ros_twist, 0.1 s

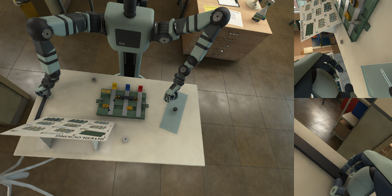R 430 -499 -2, 26 1 -97, 0 -100 -1, 8, tips 15 24 91, 15 52 92, 5 38 53, -8 36 47. L 430 302 127, 57 30 -77, -47 88 0, 18, tips 14 -18 91, 14 -61 92, 5 -36 62, -8 -34 55. Base. Camera 786 62 923, -41 10 -91, -5 99 13

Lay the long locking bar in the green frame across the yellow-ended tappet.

right_twist: {linear: {x: -0.014, y: 0.001, z: 0.003}, angular: {x: 0.00, y: 0.00, z: 0.00}}
right_gripper: {position: 0.000}
right_thumb: {thumb_x: -0.003, thumb_y: -0.035, thumb_z: 0.020}
right_index: {index_x: -0.008, index_y: 0.044, index_z: 0.025}
right_middle: {middle_x: 0.000, middle_y: 0.000, middle_z: 0.000}
right_ring: {ring_x: 0.000, ring_y: 0.000, ring_z: 0.000}
left_twist: {linear: {x: 0.000, y: 0.000, z: 0.000}, angular: {x: 0.00, y: 0.00, z: 0.00}}
left_gripper: {position: 0.018}
left_thumb: {thumb_x: 0.000, thumb_y: 0.000, thumb_z: 0.000}
left_index: {index_x: 0.000, index_y: 0.000, index_z: 0.000}
left_middle: {middle_x: 0.000, middle_y: 0.000, middle_z: 0.000}
left_ring: {ring_x: 0.000, ring_y: 0.000, ring_z: 0.000}
cmd_vel: {linear: {x: 0.000, y: 0.000}, angular: {z: 0.00}}
